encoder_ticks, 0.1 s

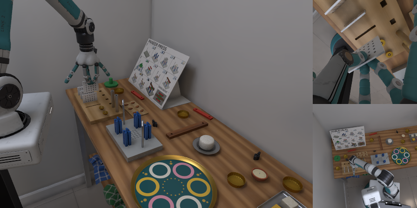R joints -58 16 114 0 50 132, 308 399 977, -1 0 -100, 27 -96 0, 2, tips 0 -7 146, 101 -33 139, 6 8 147, -6 8 146, -101 -33 139. Torso joints 665. Base. Camera 340 -638 1416, 24 84 -49, 96 -26 3
1389,2229,3349,2053,2616,3553,2,0,-7,146,101,-33,139,6,8,147,-6,8,146,-101,-33,139,665,0,0,2048

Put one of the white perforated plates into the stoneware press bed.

1417,2165,3333,2058,2704,3523,0,0,3,140,94,-31,143,0,0,141,0,0,141,-100,-32,140,665,0,0,2048
